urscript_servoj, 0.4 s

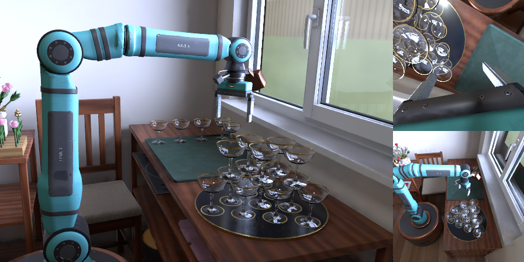R joints -36 -3 97 -1 86 -37, 521 327 1021, 0 -1 -100, -95 30 -1, 110. Base. Camera 743 -934 1295, -26 93 -25, 96 28 3
servoj([-0.6219, -0.0559, 1.6892, -0.0095, 1.5064, -0.6423])
rq_move(0)
set_base([0.000, 0.000, 0.0000])

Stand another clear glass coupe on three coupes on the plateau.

servoj([-0.7568, 0.0213, 1.6407, 0.0007, 1.4782, -0.8376])
set_base([0.000, 0.000, 0.0003])
